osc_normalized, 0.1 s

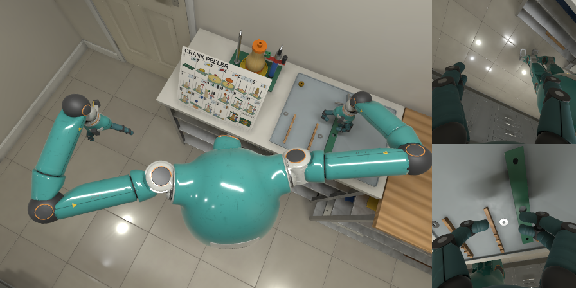R 262 -536 79, 0 1 -100, -68 -74 0, 46, tips 0 -32 129, 12 31 130, -12 31 130. L 232 430 277, 0 0 -100, 0 -100 0, 126, tips 0 75 145, 12 -74 147, -12 -74 147. Base. Camera -115 61 1131, 30 -3 -95, -10 -100 0

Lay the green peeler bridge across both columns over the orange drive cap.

[-0.054, -0.040, -0.032, 0.002, 0.001, 0.068, 0.27, 0.000, 0.000, 0.000, 0.000, 0.000, 0.000, 0.000, 0.000, 0.000, 0.000, 0.000, 0.000, 0.000, 0.000, 0.000, -1.00, 0.000, 0.000, 0.000, 0.000, 0.000, 0.000, 0.000, 0.000, 0.000, 0.000, 0.000, 0.000]
